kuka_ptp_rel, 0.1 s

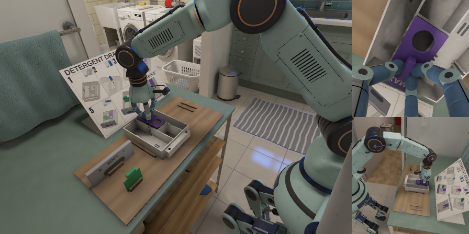R joints -30 31 76 -10 64 -67, 492 270 885, 1 -6 -100, -20 98 -6, 7, tips 0 -18 146, 7 5 144, -6 5 144. Torso joints 156. Base. Camera -15 532 1327, 60 -48 -63, -65 -76 -5

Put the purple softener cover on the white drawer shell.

PTP_REL {A1 -0.85, A2 0.55, A3 -0.52, A4 -2.42, A5 0.50, A6 1.82}
GRIP(0.0)
